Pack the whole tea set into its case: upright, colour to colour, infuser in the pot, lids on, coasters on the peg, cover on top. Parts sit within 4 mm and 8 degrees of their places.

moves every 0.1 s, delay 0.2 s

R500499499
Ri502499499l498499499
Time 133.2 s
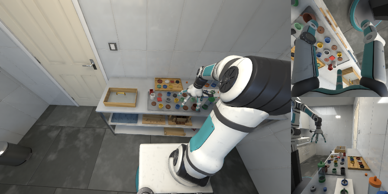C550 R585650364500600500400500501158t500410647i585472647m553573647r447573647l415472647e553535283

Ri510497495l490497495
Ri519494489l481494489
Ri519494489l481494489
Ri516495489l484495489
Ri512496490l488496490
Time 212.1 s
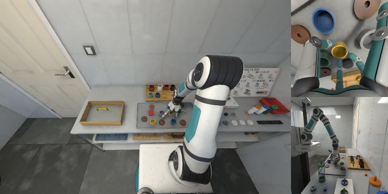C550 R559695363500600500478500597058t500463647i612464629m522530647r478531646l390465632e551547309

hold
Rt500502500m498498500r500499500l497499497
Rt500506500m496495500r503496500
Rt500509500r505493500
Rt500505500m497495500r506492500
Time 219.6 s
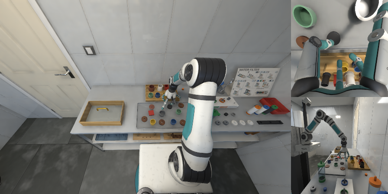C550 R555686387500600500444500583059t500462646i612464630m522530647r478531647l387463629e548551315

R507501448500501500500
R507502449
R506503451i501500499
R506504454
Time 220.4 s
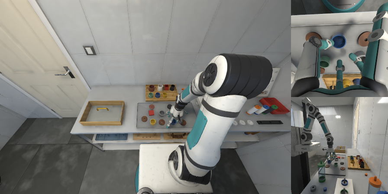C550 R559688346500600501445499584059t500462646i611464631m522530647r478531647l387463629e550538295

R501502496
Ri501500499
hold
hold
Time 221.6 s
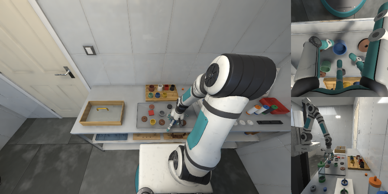C550 R560690342500600500446500584059t500462646i613463629m522530647r478531647l387463629e550538294

R500512500
R501510499i502499498
R501506499
R501502499i502499498
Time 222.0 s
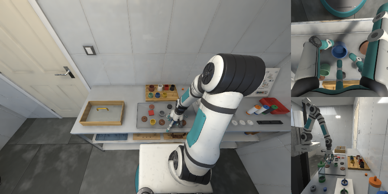C550 R559695342500600500446500584059t500462646i611464631m522530647r478531647l387463629e551541299

R500500499
hold
Rt500501500m498498500r501498500
Rt500505500m496495500r503495500
Rt500508500r505492500
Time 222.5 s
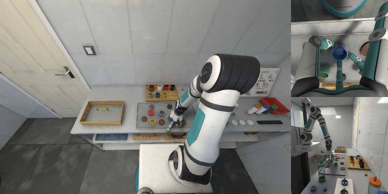C550 R559697342500600500446500584059t500462646i613463629m522530647r478531647l387463629e551542301

Rt500510500m496495499r503495499
Rt500505500m496495499r504495499
Rt500500499m499499500r501499500
Rt500505497i498501502m497495497r505494497l502501502
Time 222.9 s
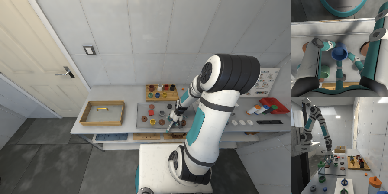C550 R559697342500600500446500584046t500469647i613463629m519526647r481525647l387463629e551542301

Rt500512494i495502504m494491495r508490495l505501504
Rt500516493i493502506m491488494r509487493l506502505
Ri494502505l506502505
Ri494502505l506502505
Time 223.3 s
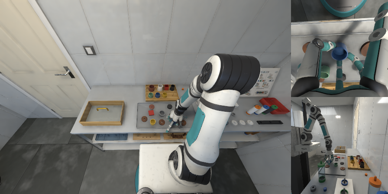C550 R559697342500600500446500584043t500470646i611464631m518524646r483524646l389464631e551542301

Ri494502505l506502505
R500498500i494502504r509489494l506502504
R499491504i494502504l506502504
R496482511i494502504l506502504
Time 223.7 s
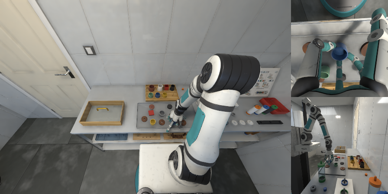C550 R559697342500600500446500584042t500471646i604466637m517524646r482523646l396466637e551542301

R492479523i493502504l507502504
R488480535500501500500
R485483542
R484486545i496501502l504502502
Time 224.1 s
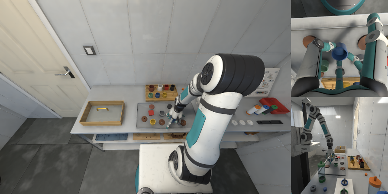C550 R557691348500600500446500584042t500471646i597468641m517524646r483523646l403468641e549540298

R483489546500501501500i496501502l504502502
R483491547
R483493548501501500500
R483495547501502500500
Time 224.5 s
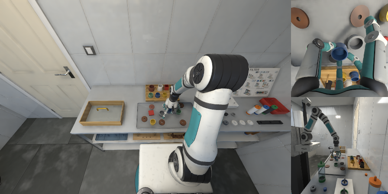C550 R551685367500600499447501585042t500471646i592470644m517524646r483523646l408470644e546543304

R483496547
R484497547
R483498547501501500500
R483499547
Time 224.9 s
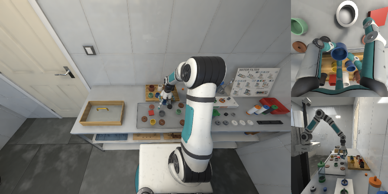C550 R543683388500600500449500586042t500471646i590470645m517524646r483523646l410471645e543550314

R484499544500501500500
R487499539
R491499529501501501500
R494499518
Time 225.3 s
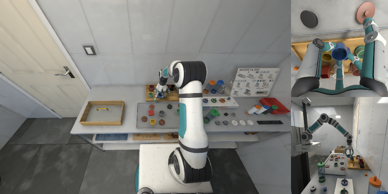C550 R536683409501600499450501586042t500471646i590470645m517524646r483523646l410471645e540561326

R497498509
R499499504
R500499501
hold
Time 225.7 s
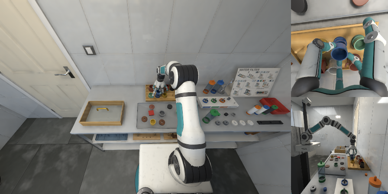C550 R533683418500600500451500587042t500471646i590470645m517524646r483523646l410471645e539568331

hold
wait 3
R502499499
hold
hold
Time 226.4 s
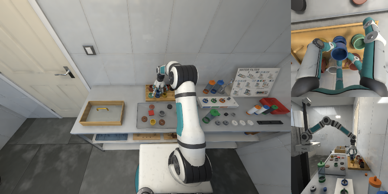C550 R533683419500600500450500587042t500471646i590470645m517524646r483523646l410471645e539568331

Ri499501500m491490494r508488494l501500500
hold
hold
hold
hold
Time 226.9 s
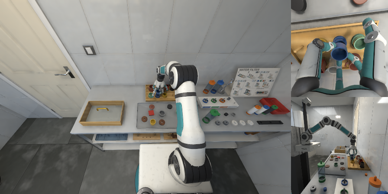C550 R533683419500600500451500587042t500471646i589471645m517524646r482523646l411471645e539568331

hold
R500501499
R500504500
R500506500
R501506500
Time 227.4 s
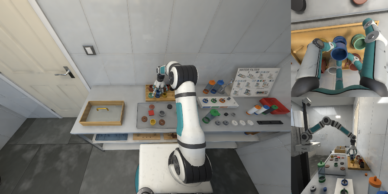C550 R533684419500600500450500587042t500471646i589471645m517524646r482523646l411471645e539568331

R501507499
R501508499
R501506499
R501502499
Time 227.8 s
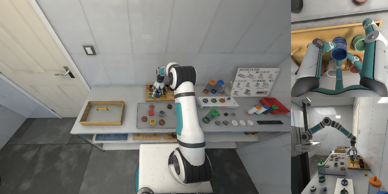C550 R533687419500600500450500587042t500471646i589471645m517524646r482523646l411471645e539570332

hold
hold
Rt500508497m496495498r505494498
Rt500501500m500499500r500499500
Rt500499500m500501500r500501500
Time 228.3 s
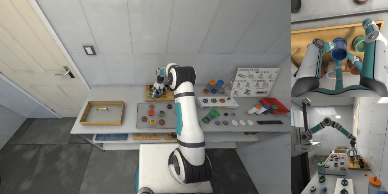C550 R533688419500600500450500587042t500471646i589471645m517524646r482523646l411471645e538571333

Rm500501500
Rt500499499m500501499r500501499
Rt500499500i502499499m501501500r499501500l498499499
Rt500496500m502503500r497503500
hold
Ri506498497m502502500r498503500l494498497
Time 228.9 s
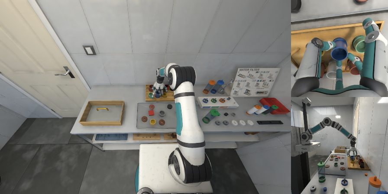C550 R533688419500600500451500587047t500468646i590471645m518526646r481525646l410471644e539571333

Ri512496493l488496493
Ri513496492m501501500r500502500l487496492
Rt500499500i513496491m501501500l487496492
Ri510497492l490497493
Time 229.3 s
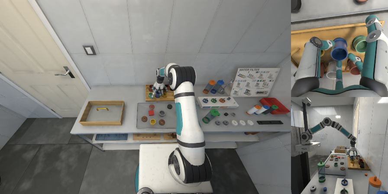C550 R533688419500600500451500587053t500465646i597468641m520528646r478528646l403468640e539571333

Ri508497494l492497493
R501493499t500498500i505498496m502502500r499502500l495498495
R501482499i504499497
R499477489i502499498m501501500l496499496
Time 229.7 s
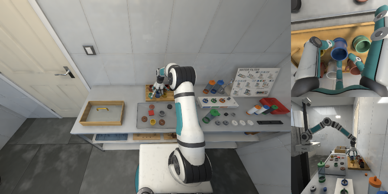C550 R533688419500600500451500587055t500464646i610464632m521529646r478529647l392465633e539571333

R495481472
R492488458
R491493450500501500500
R490497448l494498494
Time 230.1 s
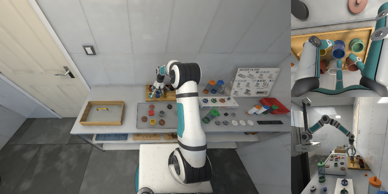C550 R531680411500600500451500587059t500463646i612463629m522530646r477531647l392465633e538563327

R490499448
R490501448
R490501447l496499496
R490502447499501500500l496499496
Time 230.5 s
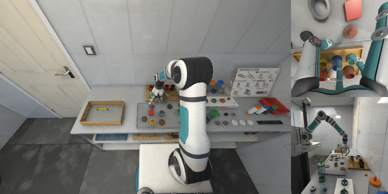C550 R526680390500600501451499587059t500463646i613463629m522530646r477531647l390464632e536551315

R490503448
R490505448
R490507448
R490510450
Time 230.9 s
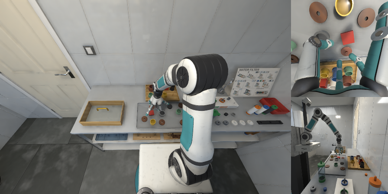C550 R521681367500600500452500588059t500463646i613463629m522530646r477531647l389464631e535543303

R491512454500501500500
R494513463
R497511476
R499509487
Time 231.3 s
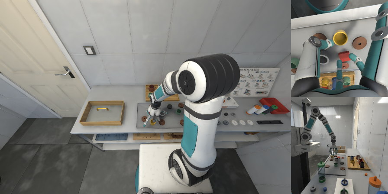C550 R516686347501600501453500588059t500463646i613463629m522530646r477531647l389464631e533538294

R500506495
R500503498
hold
hold
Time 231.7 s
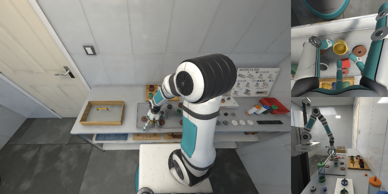C550 R515690342500600500453500588059t500463646i613463629m522530646r477531647l389464631e531539294

hold
hold
R501500500
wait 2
R501499499
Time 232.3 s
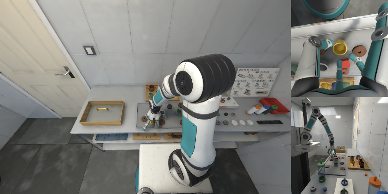C550 R515690342500600500453500588059t500463646i613463629m522530646r477531647l389464631e531539294

hold
R501500499
R500504499
R500509500
R500512500
R501512499
R501509498
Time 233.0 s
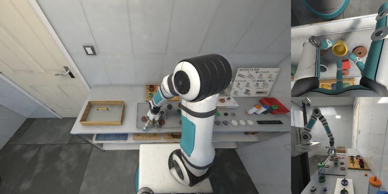C550 R515692342500600500453500588059t500463646i613463629m522530646r477531647l389464631e530540297

R501506499
hold
hold
Rm499499500r501499500l498499498
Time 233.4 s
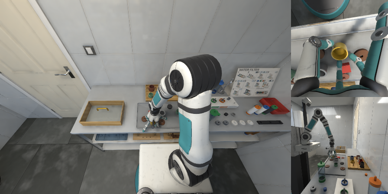C550 R515697342500600500453500588059t500463646i613463629m522530646r477531647l389464631e529542300

Rt500504500m497496500r503496500
Rt500508500m495493500r505493500
Rt500510500m494492500r506492500
Rt500503499i499501501m498497499r503497499l499499499
Rt500507497i495502504m495494497r505493497l501500501
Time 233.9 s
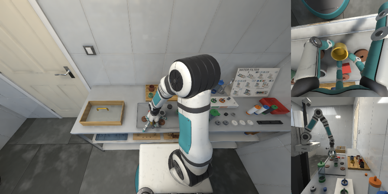C550 R515697342500600500453500588052t500466646i613463629m520528646r480528647l389464631e529542301

Rt500513493i494502505m493490494r508490494l504501504
Rt500515494i494502505m492489495r508489495l507503506
Rt500514494i494502505r508490495l507503506
Ri494502505l506502505
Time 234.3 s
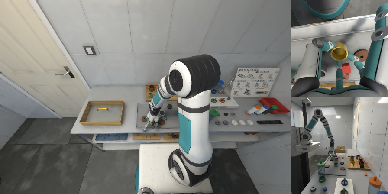C550 R515697342500600500453500588043t500470645i609465632m517524646r483524646l390464632e529542301

Ri494502504m492489495l506502505
Ri494502504r507489495
R501498500i494502504l503501502
R503490505i493502504
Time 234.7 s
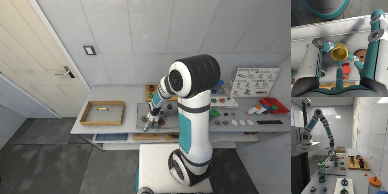C550 R515697342500600500453500588042t500471645i602467638m517524646r483524646l397467638e529542301

R507482512i493502504l501500500
R513479524i493502504r508490495l502500501
R517480536i494502503l503501502
R521483543l504502503
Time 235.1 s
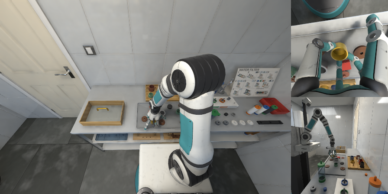C550 R516693345500600500453500588042t500471645i595469642m517524646r483523646l401468640e531541299

R522486545500499500500
R523489546l501500501
R523492547
R523493547l498499498
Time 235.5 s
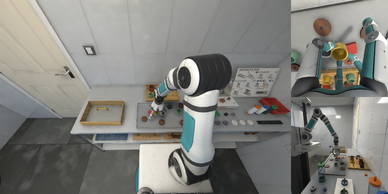C550 R524686362500600500452500588042t500471645i589471645m517524646r483523646l404469643e536542302

R523494547l497499498
R523496547
R523498547501499500500
R523498547
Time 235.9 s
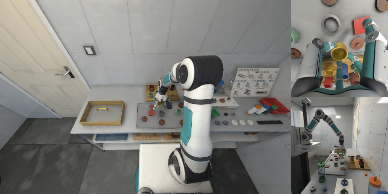C550 R534683383500600500452500588042t500471645i589471645m517524646r483523646l405469643e540548311

R523498547
R521499545
R519500540
R515499530
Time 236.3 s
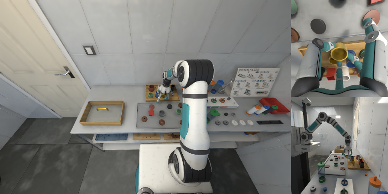C550 R544683404500600500451500587042t500471645i589471645m517524646r483523646l402468641e544558323

R510498519
R505498509500499500500
R503499505
hold
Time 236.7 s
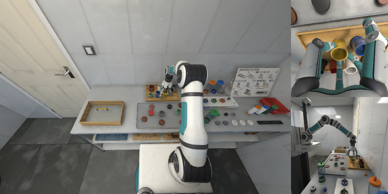C550 R551683417500600500451500587042t500471645i589471645m517524646r483523646l402468641e547567330

hold
R501498499501500500500
hold
hold
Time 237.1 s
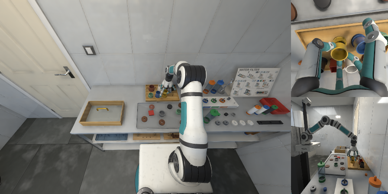C550 R551683419500600499450500587042t500471645i589471645m517524646r483523646l402468641e547568331

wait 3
R500502499
R500505499
R500506500m493488494r507489495
R500506500
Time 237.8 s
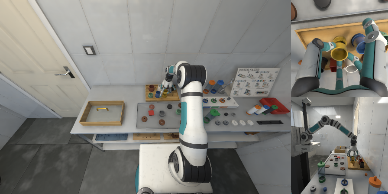C550 R552683419500600500450500587042t500471645i589471645m517524646r483523646l402468641e547568331

R500508499
R501509498
R501506499
R501502499
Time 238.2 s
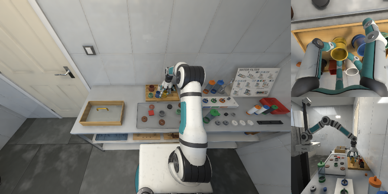C550 R551687419500600500450500587042t500471645i589471645m517523646r483523646l402468641e547570332

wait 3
Rt500507498m496494498r503495498
Rt500499500m500499500r500499500l499500500
Rm500501500r500501500
Rm501501500r500501500
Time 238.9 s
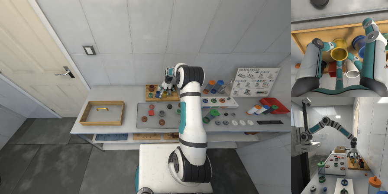C550 R551688419500600500450500587042t500470646i589471645m517523646r483523646l402468641e547571333

Rt500500499r500501500
Rt500499500m501501500r499501500l501500501
Rt500497500m502502500r498503500
Rt500497500l501500501
Rt500498500i504499498m502503500r498503500l498499498
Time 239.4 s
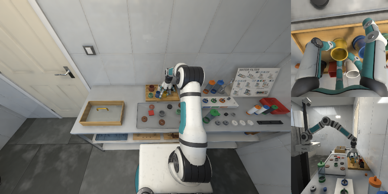C550 R551689419500600500450500587046t500468645i589471645m519525646r482525646l402468641e547571333

Ri514496492l493498495
Rt500499501i516495491m501502500l492497494
Ri515495490r499501500l486496489
Rt500499501i511496492l490497492
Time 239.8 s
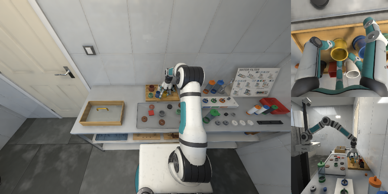C550 R551689419500600500450500587052t500466646i593470643m521527646r480528646l402468641e547571333

Ri508497493m500501500l493498494
R501493499t500498500i506498495m501502500r499502500l496499496
R501482498500501500500
R506477488500504500500i503499497l498499498
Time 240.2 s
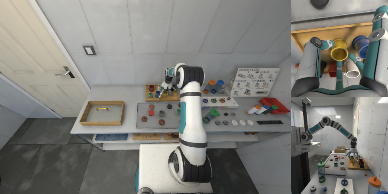C550 R551689419500600500450500587055t500465647i610464632m521528646r479529646l390464632e547571333

R514481472500509500500l496499496
R521488460500514500500i501500499l496499496
R524495454500516500500i501500498l498499498
R526499452500517500500l498499498
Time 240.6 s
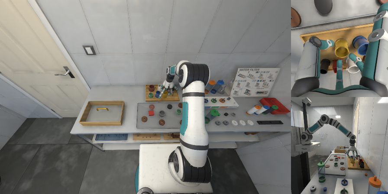C550 R554681413500600500456500590058t500463646i612464630m522530646r478530646l389464631e548563327

R525502451499517500500i503499497
R525504451499517500500i502499498l499500499
R525506452499516500500
R524509454500516500500i503499497
